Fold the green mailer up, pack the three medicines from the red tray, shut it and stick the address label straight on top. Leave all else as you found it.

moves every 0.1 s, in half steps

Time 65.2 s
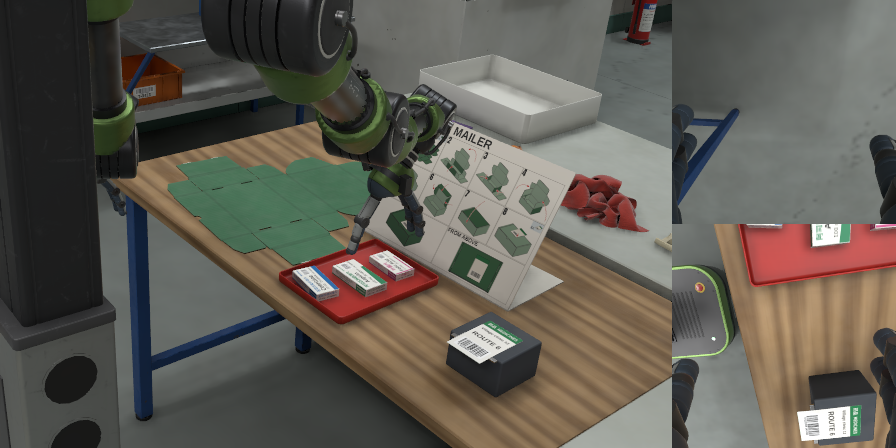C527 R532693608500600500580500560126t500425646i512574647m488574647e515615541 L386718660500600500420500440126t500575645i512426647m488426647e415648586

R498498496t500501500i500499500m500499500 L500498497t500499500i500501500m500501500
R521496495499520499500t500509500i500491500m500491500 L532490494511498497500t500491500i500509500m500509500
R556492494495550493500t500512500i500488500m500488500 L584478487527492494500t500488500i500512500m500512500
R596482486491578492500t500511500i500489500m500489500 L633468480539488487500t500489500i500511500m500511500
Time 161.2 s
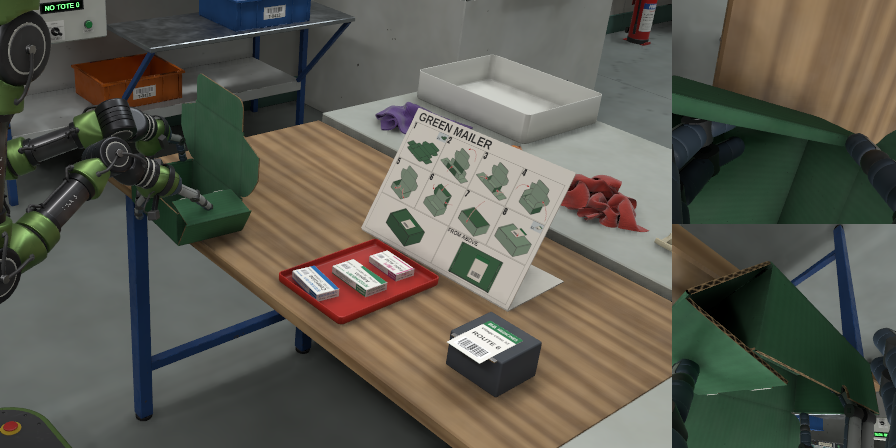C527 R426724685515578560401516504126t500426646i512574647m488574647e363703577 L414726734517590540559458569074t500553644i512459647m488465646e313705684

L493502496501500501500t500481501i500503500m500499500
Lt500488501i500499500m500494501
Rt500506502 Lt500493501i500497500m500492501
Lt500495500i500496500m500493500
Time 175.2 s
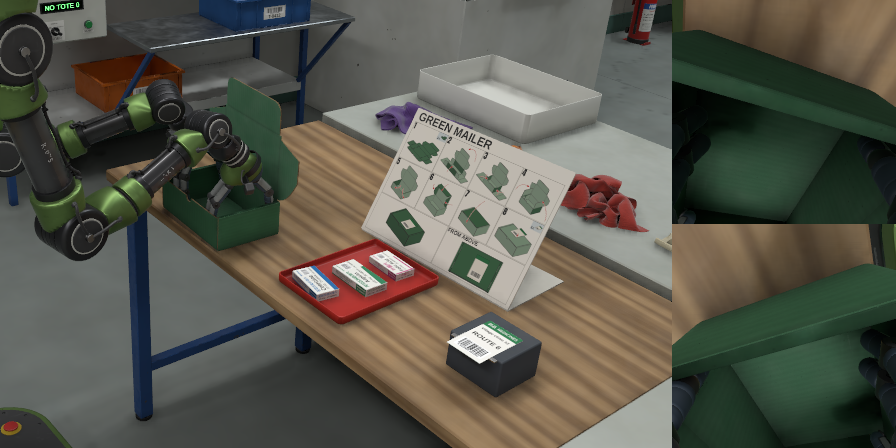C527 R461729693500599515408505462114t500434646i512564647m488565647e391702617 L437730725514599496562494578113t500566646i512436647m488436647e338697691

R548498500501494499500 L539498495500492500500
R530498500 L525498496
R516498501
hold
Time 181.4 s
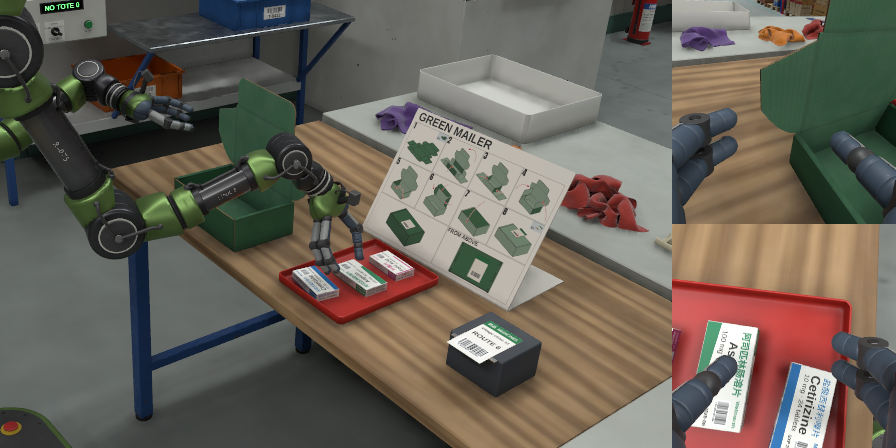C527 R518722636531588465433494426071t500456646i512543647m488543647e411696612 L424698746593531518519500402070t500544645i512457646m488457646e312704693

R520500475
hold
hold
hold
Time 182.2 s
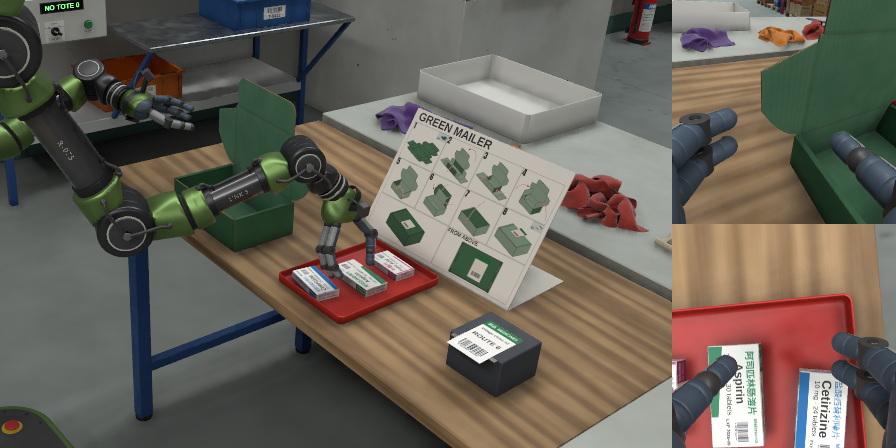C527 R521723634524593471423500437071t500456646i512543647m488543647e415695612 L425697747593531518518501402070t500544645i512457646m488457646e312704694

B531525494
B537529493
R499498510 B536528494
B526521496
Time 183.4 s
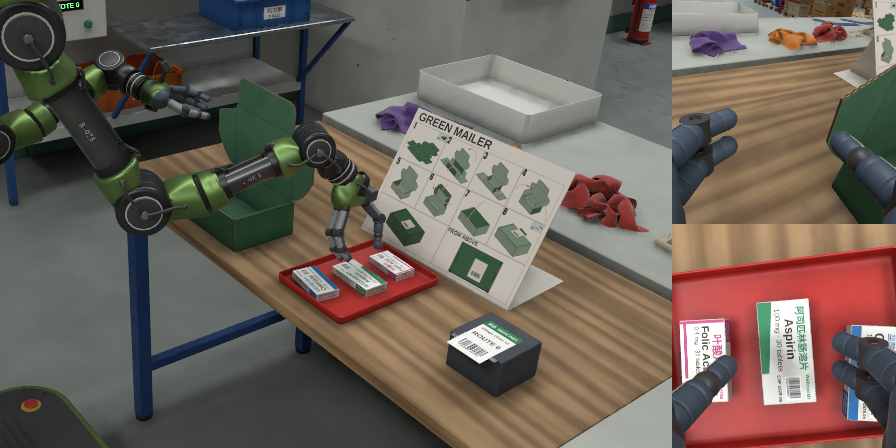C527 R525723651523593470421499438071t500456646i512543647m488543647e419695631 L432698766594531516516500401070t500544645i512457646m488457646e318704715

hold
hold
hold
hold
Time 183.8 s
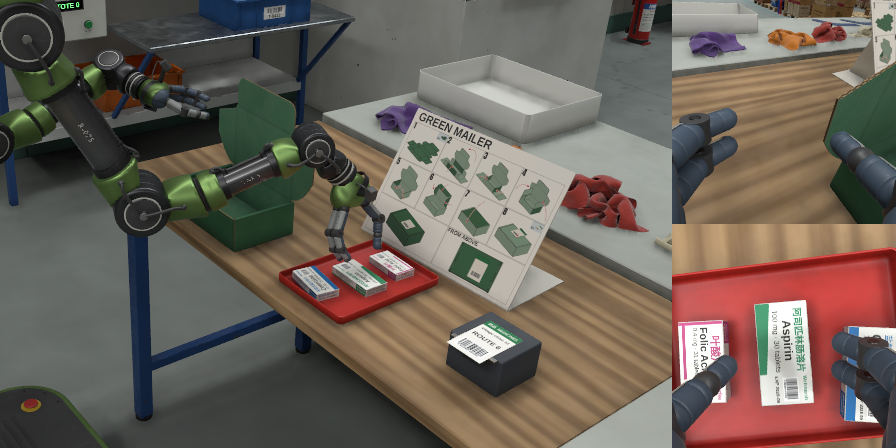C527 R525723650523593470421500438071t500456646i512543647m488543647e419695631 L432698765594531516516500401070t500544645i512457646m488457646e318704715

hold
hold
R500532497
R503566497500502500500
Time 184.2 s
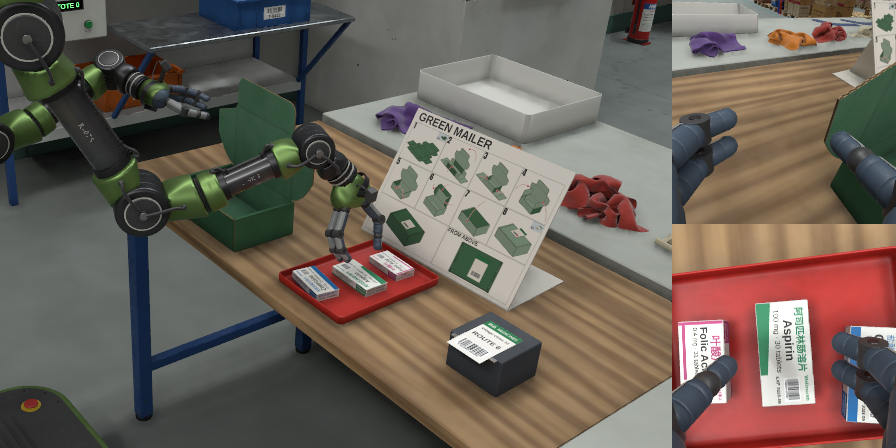C527 R525725651523593470421500438071t500456646i512543647m488543647e419695631 L431698765594531516516500401070t500544645i512457646m488457646e318704715

R503586497
R501580499
R499554499
R499530499501500499500
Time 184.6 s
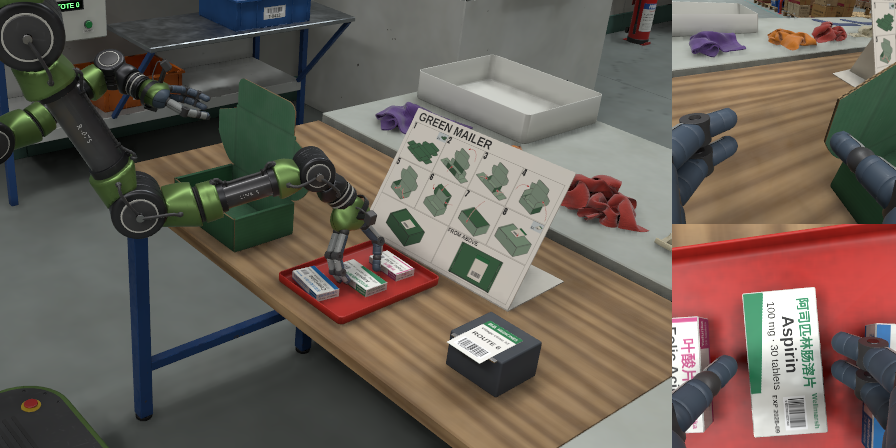C527 R525736650522593470421499439071t500456646i512543647m488543647e417696631 L432698765594531516516500401070t500544645i512457646m488457646e318704715

hold
hold
hold
hold
Rt500508500i500492500m500491500
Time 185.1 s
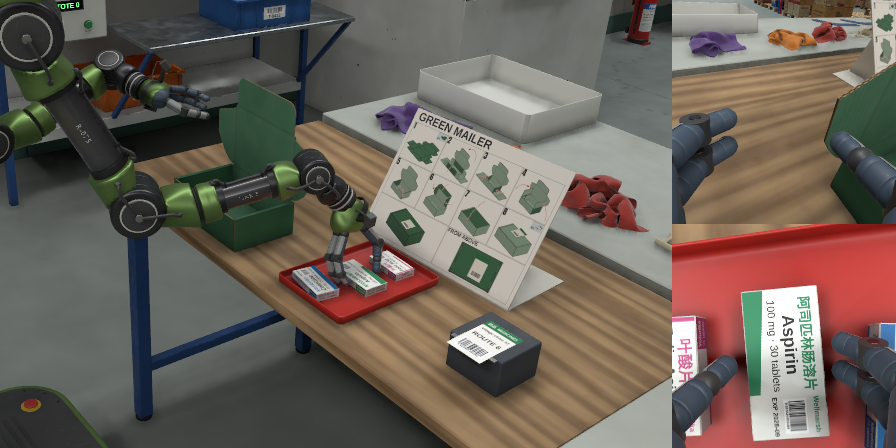C527 R525737650523593470421500439071t500456646i512543647m488544646e417696631 L431698765594531516516500401070t500544645i512457646m488457646e318704715

Rt500512500i500488500m500488500
Rt500512500i500488500m500488500
Rt500505500i500495500m500488500
Rm500500501
Rt500504499i500495499m500499500
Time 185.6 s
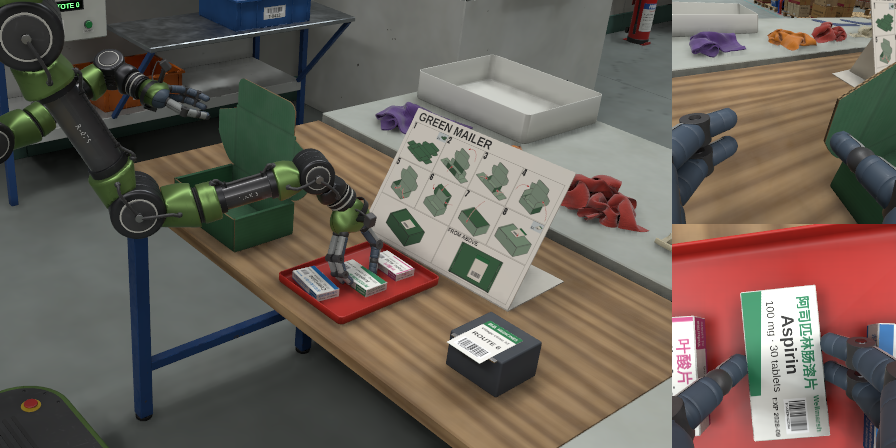C527 R525737650522593470421499439053t500465646i512535647m488536647e417696631 L431698765594531516516500401070t500544645i512457646m488457646e318704715

Rt500507499i500494499m500498500
hold
Rt500507499i500492499m500496500
Rm500495500
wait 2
R494474500501496499500
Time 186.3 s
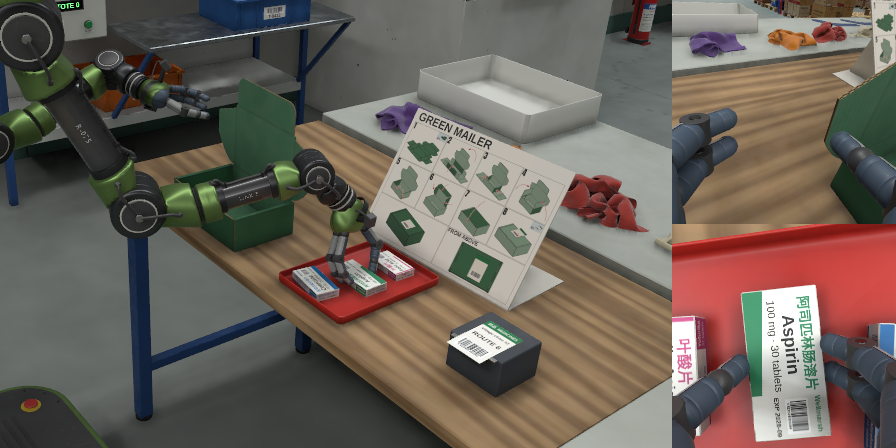C527 R525737650522593470421499439052t500467645i512535647m488536646e417696631 L431698765594531516516500401070t500544645i512457646m488457646e318704715

R486446504500492497500
R466406508498480496500
R438380515497466497500
R407378526496450499500
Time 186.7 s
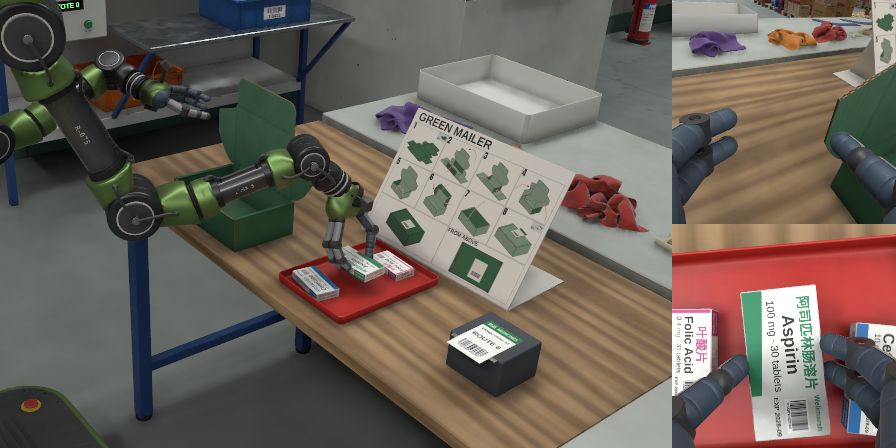C527 R522727651526592472426500433051t500466645i512535647m488535647e414697630 L432698765594531516516500401070t500544645i512457646m488457646e318704715

R383390540495438503500
R364420558495428506500
R357444573493422507500
R356466589495418509500
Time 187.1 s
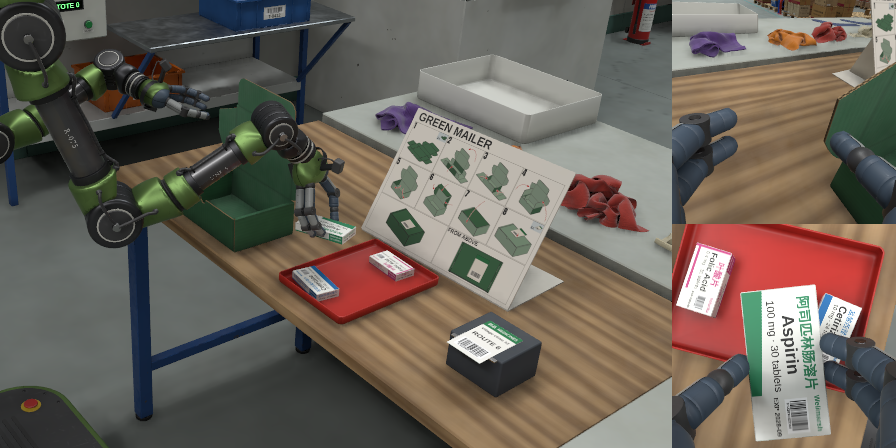C527 R504712659533592479453497412051t500466645i512535647m488535647e405701628 L431698765594531516516500401070t500544645i512457646m488457646e318704715

R360478600495414509500
R366486611496412507500
R372492619497410506500
R378498624499408507500
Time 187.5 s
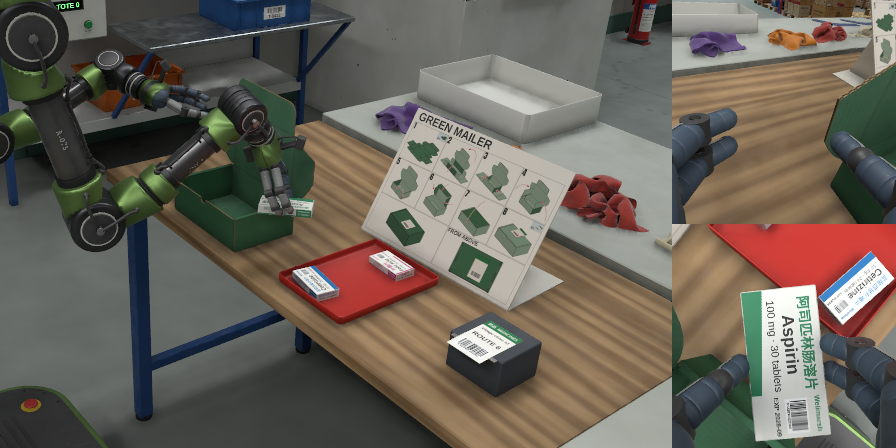C527 R483710674537593493496494400051t500466645i512535647m488535647e397703628 L431698765594531516516500401070t500544645i512457646m488457646e318704715

R384504630500408508500
R390518629501408511500
R398538629501412511500
R413570618503426511500
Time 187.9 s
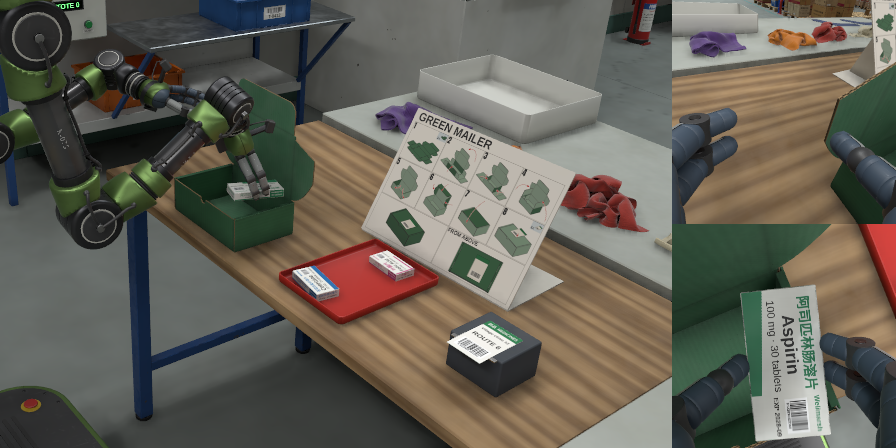C527 R466712694533594509542494409051t500466645i512535647m488535647e395703631 L431698765594531516516500401070t500544645i512457646m488457646e318704715

R431600602507444507500
R450616576513466501500
R466616553515482495500
R480598531
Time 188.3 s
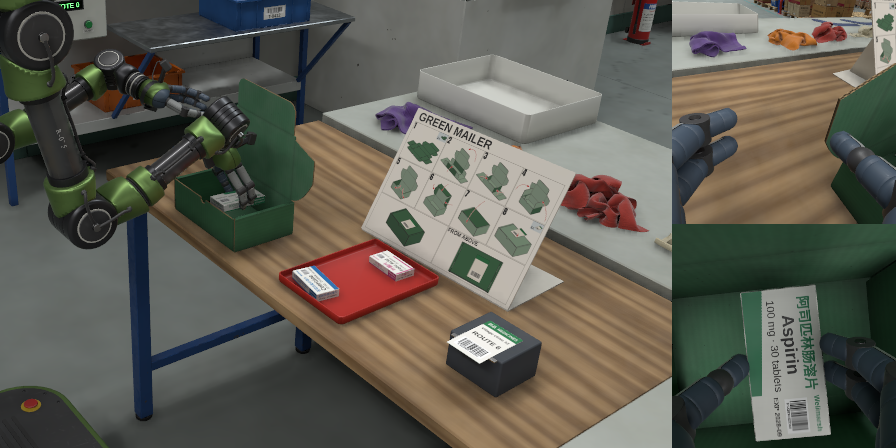C527 R457727708527594520563498422051t500466645i512535647m488535647e391704630 L431698765594531516516500401070t500544645i512457646m488457646e318704715

R489576515
R495548506504500498500
hold
R499510499
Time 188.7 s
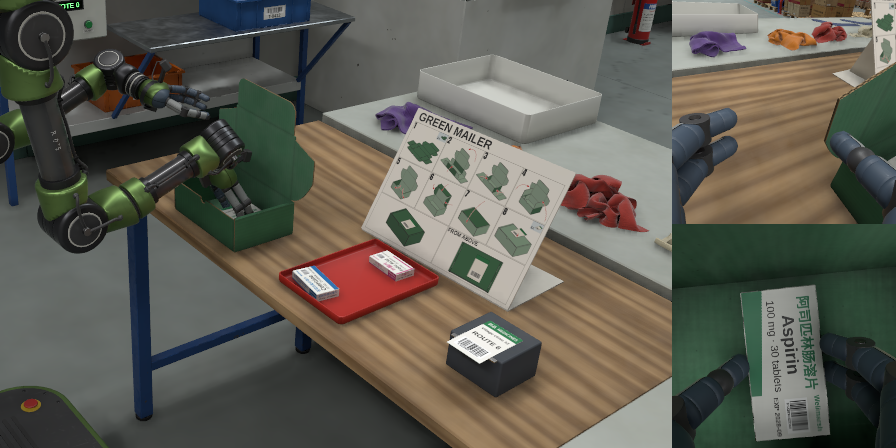C527 R456736710529593523563500423051t500466645i512535647m488535647e388704628 L431698765594531516516500401070t500544645i512457646m488457646e318704715

hold
hold
Rt500505499i500494499m500497499
Rt500502500i500498500m500499500
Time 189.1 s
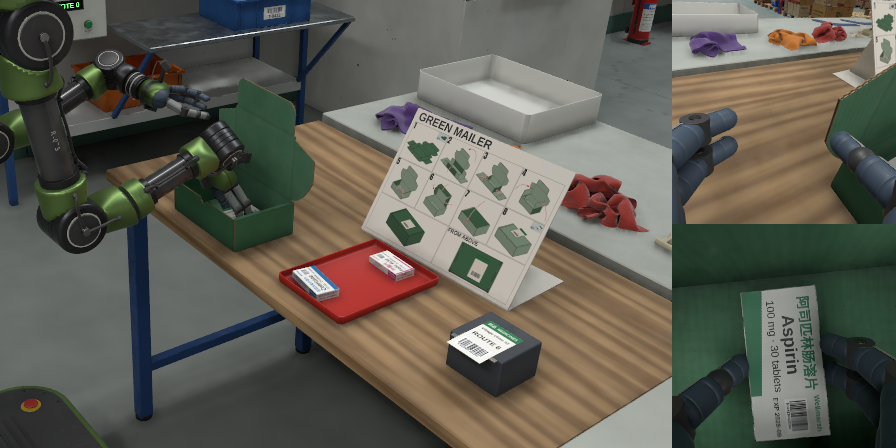C527 R456737710529593523563500423052t500466645i512535647m488535646e388704628 L431698765594531516516500401070t500544645i512457646m488457646e318704715

Rt500499500i500501500m500501500
Rt500498500i500502500m500503500
Rt500497500i500504500m500504500
Rt500496500i500505500m500505500
Rt500495500i500503500m500506501
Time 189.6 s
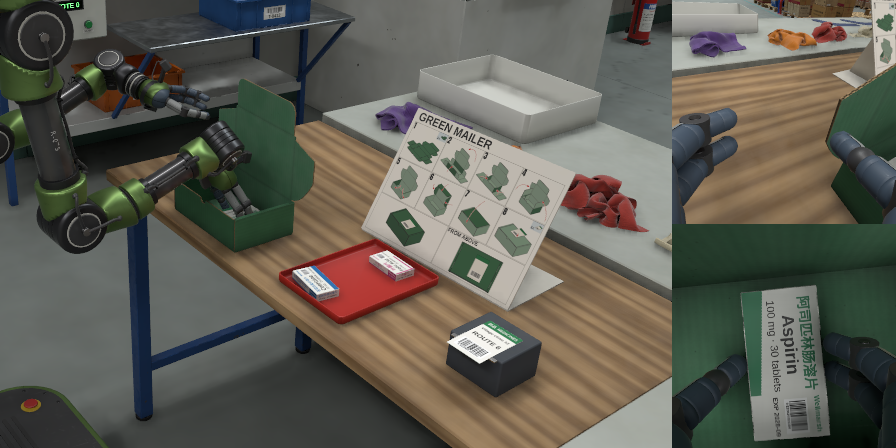C527 R456737710529593523563500423058t500463646i512538647m488538646e388705628 L431698765594531516516500401070t500544645i512457646m488457646e318704715

hold
R499496499t500498500m500505501
R499474499
R497446497m500504500
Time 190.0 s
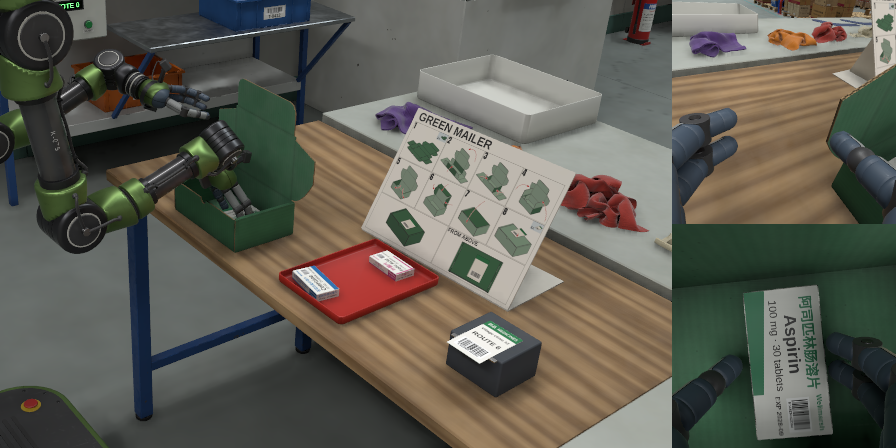C527 R456737710529593523563500422064t500459646i512539647m488542647e388705628 L431698765594531516516500401070t500544645i512457646m488457646e318704715

R494400492501502499500m500499500
R495368482501508499500m500497500
R512366454500528500500
R537386423500554500500
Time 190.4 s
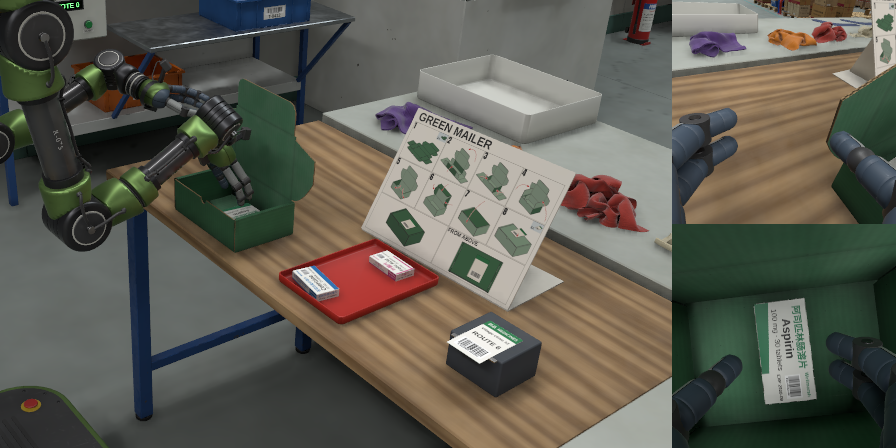C527 R456720708530593523560500420064t500459646i512539647m488541647e390704629 L431698765594531516516500401070t500544645i512457646m488457646e318704715

R562426397500578500500
R579458382500592500500
R587482376500600500500
R594492374500602500500
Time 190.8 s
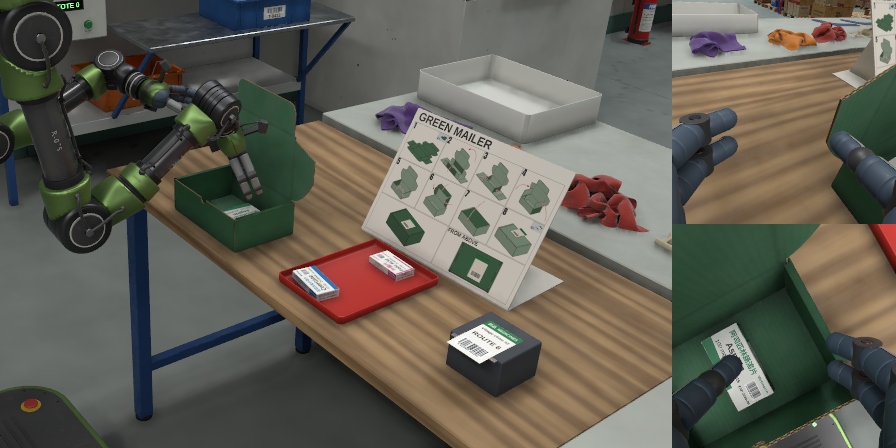C527 R467711691536593508521500402063t500459646i512539647m488540647e390704627 L431698765594531516516500401070t500544645i512457646m488457646e318704715

R595498373500604500500
R596500374499604499500
R596502374499604499500
R598502373499604499500
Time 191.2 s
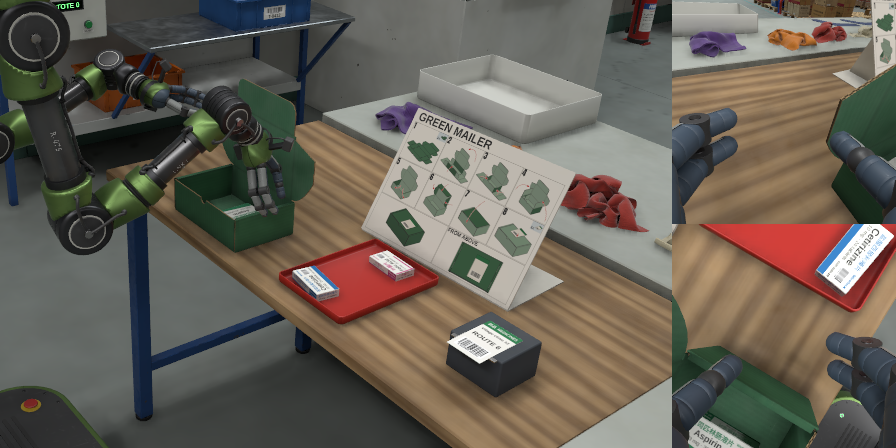C527 R482711672534593488468500405063t500459646i512539647m488540647e392704627 L431698765594531516516500401070t500544645i512457646m488457646e318704715

R598504373499604499500
R596512374497602497500
R583546392497588497500
R565576416497568497500
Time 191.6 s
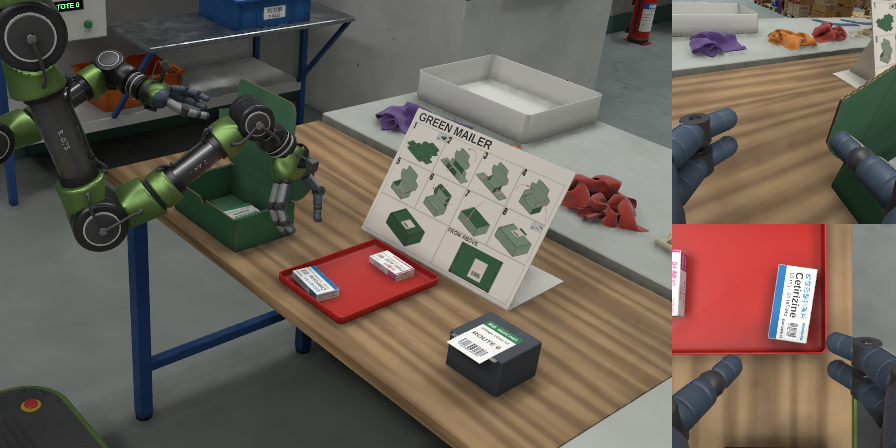C527 R496713654523593472424500435063t500459646i512539647m488540647e400702628 L432698765594531516516500401070t500544645i512457646m488457646e318704715

R540576447499542499500
R521550471500522497500
hold
hold
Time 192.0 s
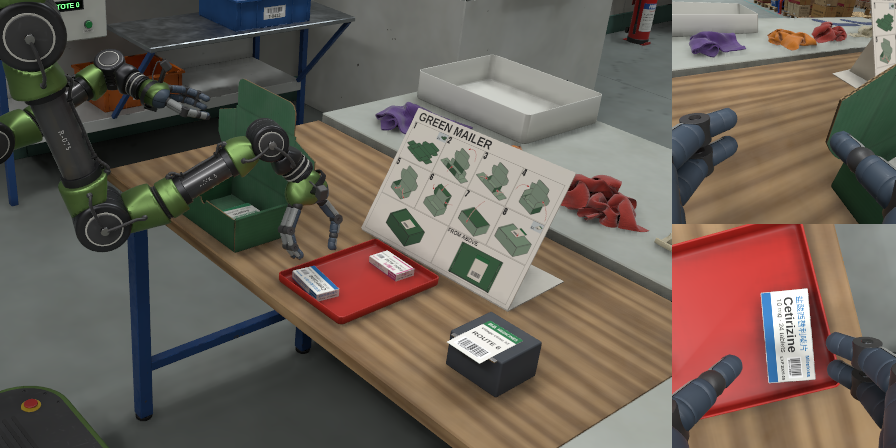C527 R502722647519593468414500449063t500459646i512539647m488540647e401702627 L432698765594531516516500401070t500544645i512457646m488457646e318704715

R499502499
hold
R497506500t500501500i500499500
R497534500m500498500
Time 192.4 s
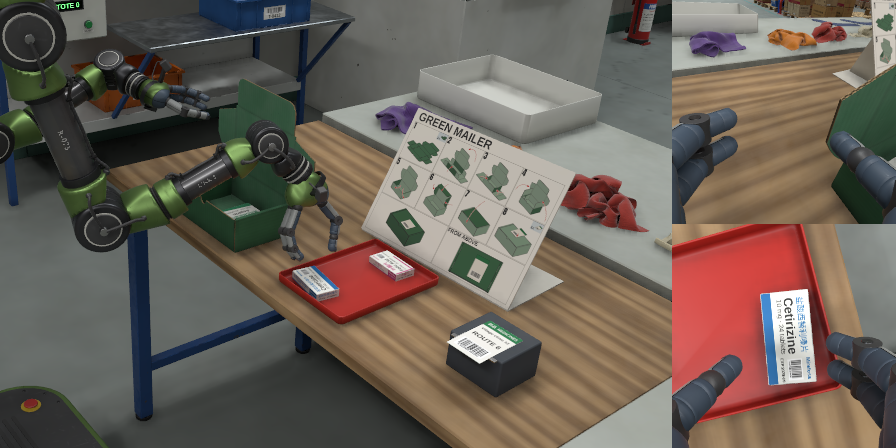C527 R502723647519593468414500450063t500459646i512539647m488540647e401702627 L432698765594531516516500401070t500544645i512457646m488457646e318704715

R496566499
R496584499500498500500
R497582497
R499556499
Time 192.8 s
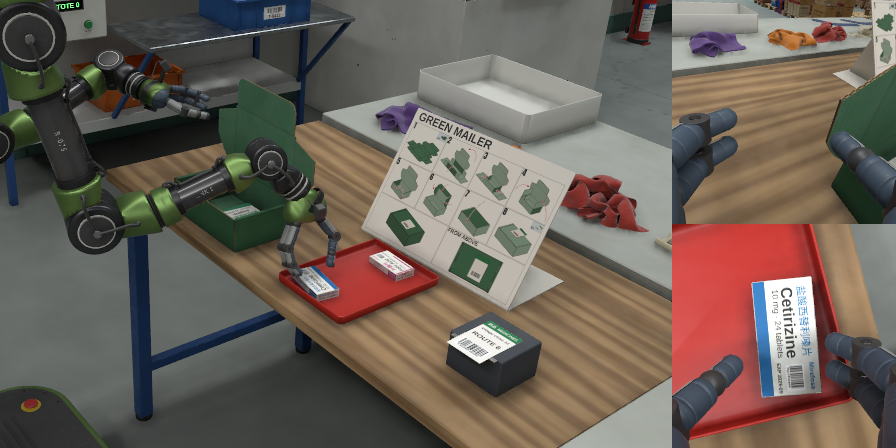C527 R501733647519593468414500449062t500460646i512539647m488539647e397703626 L431698765594531516516500401070t500544645i512457646m488457646e318704715

R499532499
hold
Rm500500499
hold
hold
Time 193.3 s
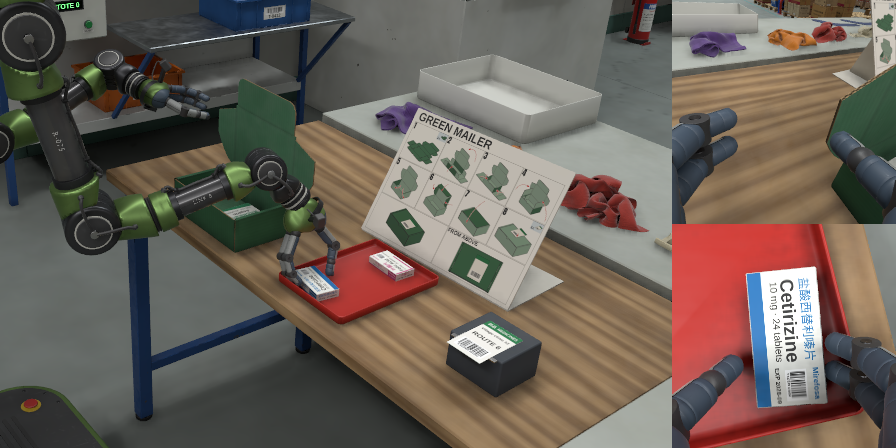C527 R501737647519593468414500449061t500460646i512539647m488538646e397703626 L431698765594531516516500401070t500544645i512457646m488457646e318704715

Rt500504500i500496499m500496500
Rt500512500i500488500m500488501
Rt500501500i500499500m500499501
Rt500505499i500496499m500495500
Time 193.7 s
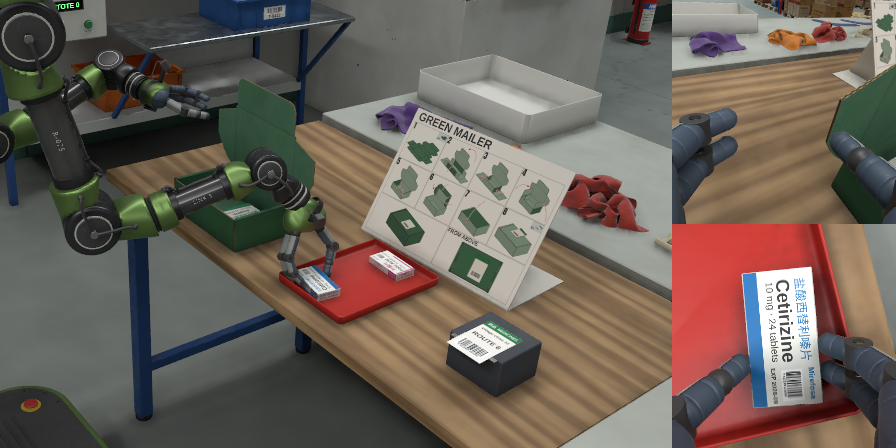C527 R501737647519593468414500449052t500465646i512534647m488534647e397703626 L431698765594531516516500401070t500544645i512457646m488457646e318704715

R499502499t500506498i500495498m500494499
Rt500508499i500493499m500493499
Rt500506499m500493499
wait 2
R499474499
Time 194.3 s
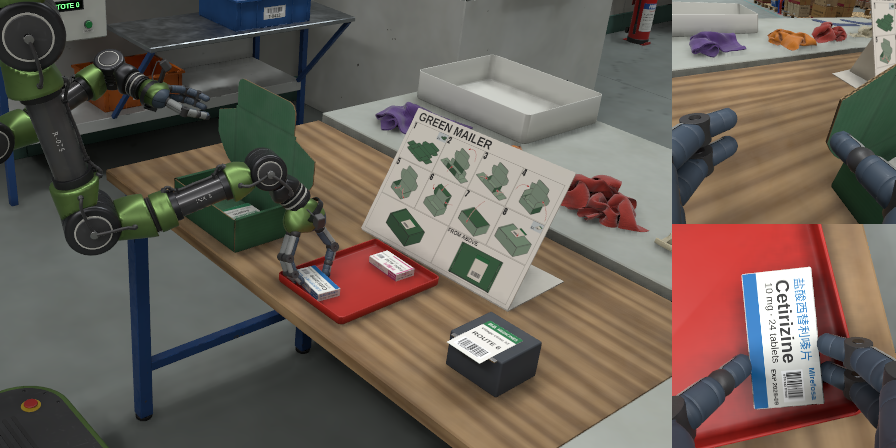C527 R501737647519593468414500449048t500468645i512533647m488533646e397703626 L431698765594531516516500401070t500544645i512457646m488457646e318704715

R497444500
R497400503499498499500
R491368510499492499500
R468368536500470500500
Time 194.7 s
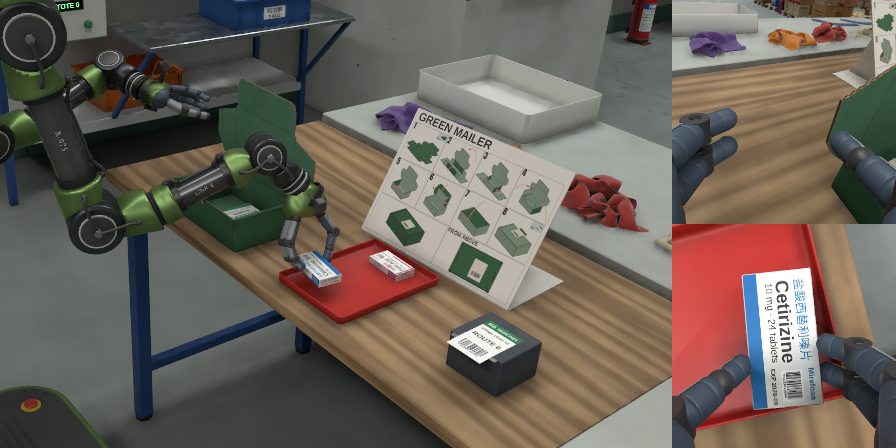C527 R501726647520593468415500448048t500468645i512532647m488532646e399703627 L432698765594531516516500401070t500544645i512457646m488457646e318704715

R444386565500446500500
R420426592500424500500
R408456606500410500500
R402480616500404500500
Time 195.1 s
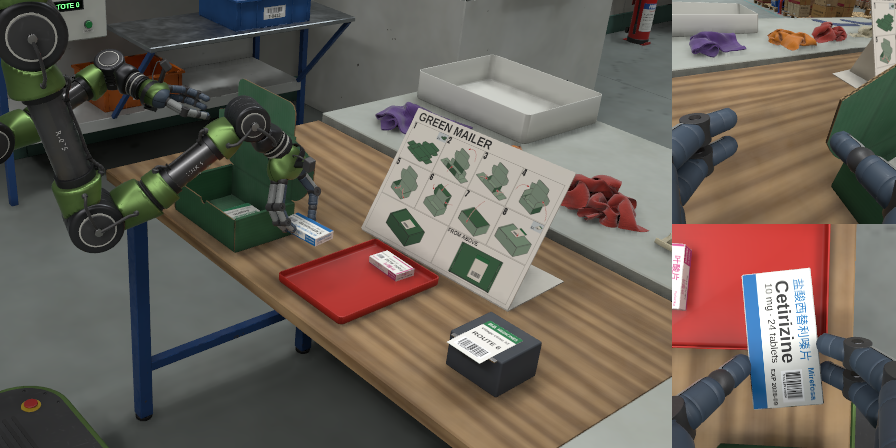C527 R492712659529593476435500424048t500468645i512532647m488532646e396703627 L432698765594531516516500401070t500544645i512457646m488457646e318704715

R400490617500400500500
R400496620500400500500
R400498620501400501500
R400498620501400501500
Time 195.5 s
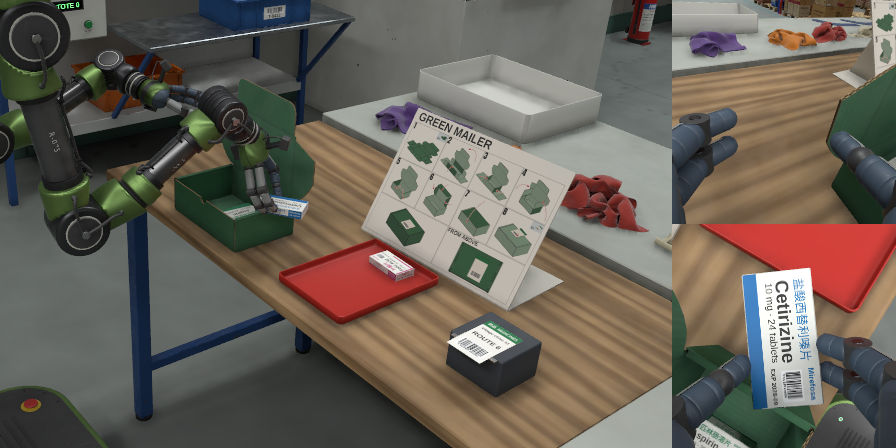C527 R477710677538592492482499402048t500468645i512532647m488532646e390704626 L431698765594531516516500401070t500544645i512457646m488457646e318704715

R400498620501400501500
R402500619501398501500
R403508617501400501500
R412538607501410501500
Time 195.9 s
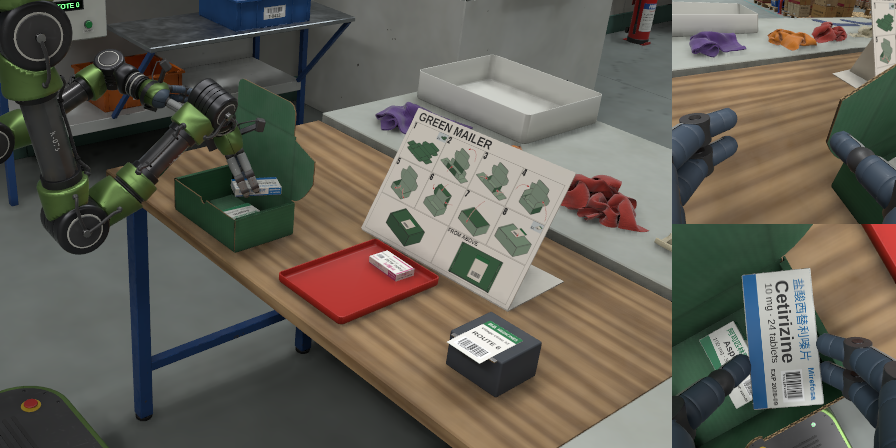C527 R462710695536592512533499406048t500468645i512532647m488532646e389704628 L431698765594531516516500401070t500544645i512457646m488457646e318704715

R427572590501424501500
R451598561501448501500
R471606533
R487594512
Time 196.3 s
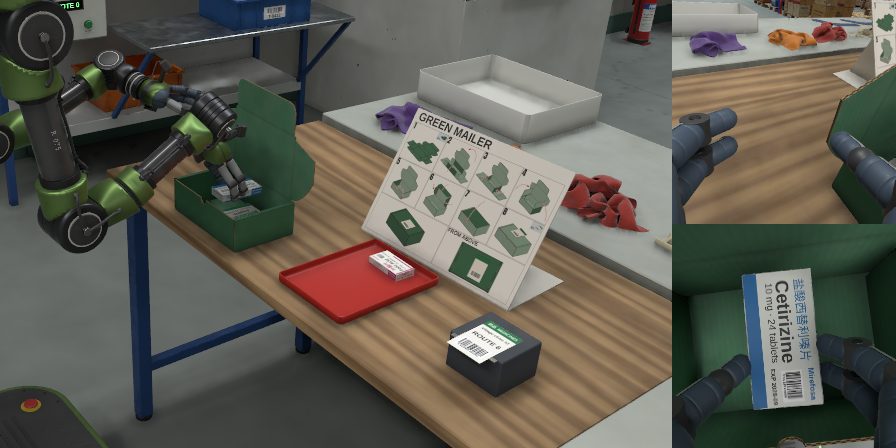C527 R453720706530593523561499421048t500468645i512532647m488532646e387705627 L431698765594531516516500401070t500544645i512457646m488457646e318704715

R493574502
R496546499
hold
R500508500500500500500
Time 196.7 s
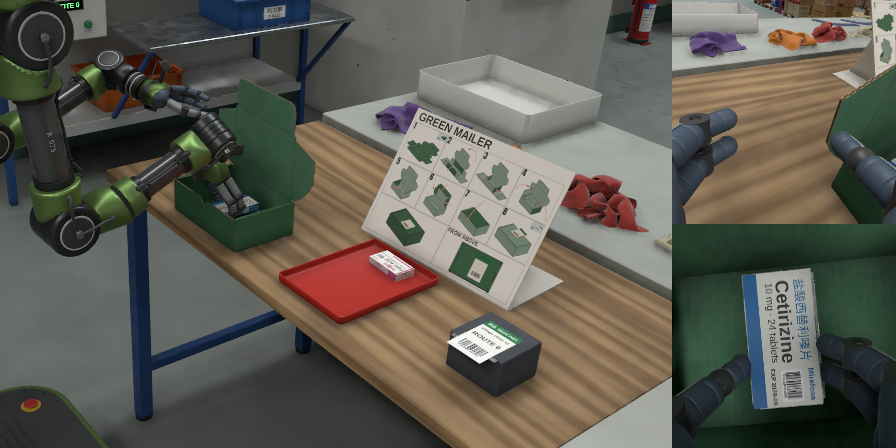C527 R452732707529593524563500423048t500468645i512532647m488532646e385705625 L431698765594531516516500401070t500544645i512457646m488457646e318704715

hold
hold
hold
R499498499t500504499i500496499m500496500
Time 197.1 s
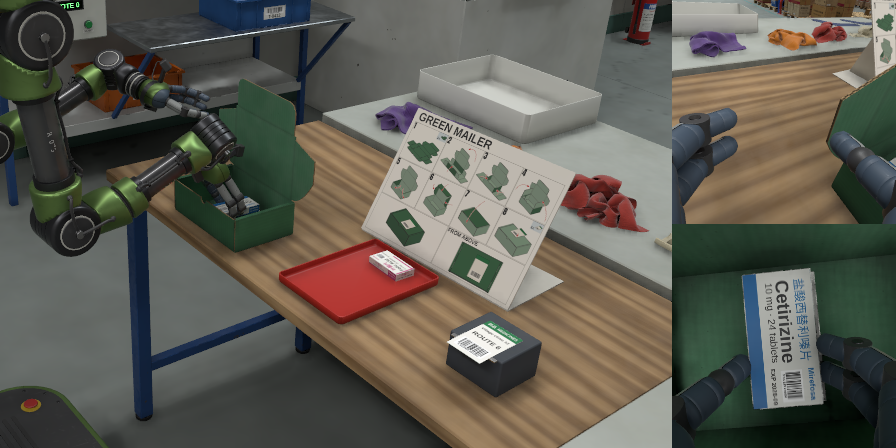C527 R452732707529593524563500423048t500468645i512532647m488532646e385705625 L431698765594531516516500401070t500544645i512457646m488457646e318704715

Rt500501500i500499500m500499500
Rt500499500i500501500m500501500
Rt500498500i500502500m500502500
Rt500497500i500504500m500503500
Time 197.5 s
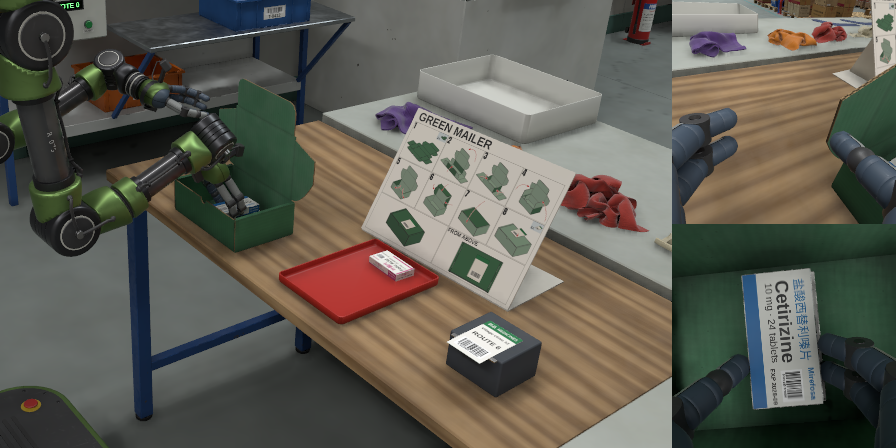C527 R452732707529593524563500423051t500466645i512534647m488534646e385705625 L431698765594531516516500401070t500544645i512457646m488457646e318704715

Rt500496500i500505500m500504500
Rt500488500i500512500m500512500
Rt500481500i500518500m500519500
Rt500477500i500522500m500522500
